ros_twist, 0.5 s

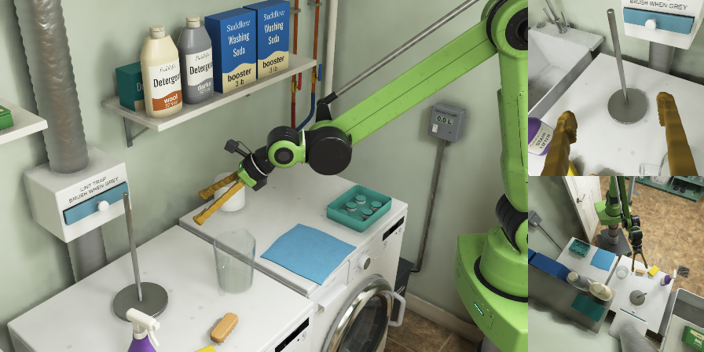R 847 -72 336, 76 -8 -65, -10 -100 1, 96. Camera 787 1057 1076, -7 -86 -50, -100 8 0

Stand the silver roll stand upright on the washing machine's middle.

twist: {linear: {x: 0.184, y: -0.071, z: -0.065}, angular: {x: -0.03, y: -0.31, z: -0.04}}
gripper: {position: 0.096}
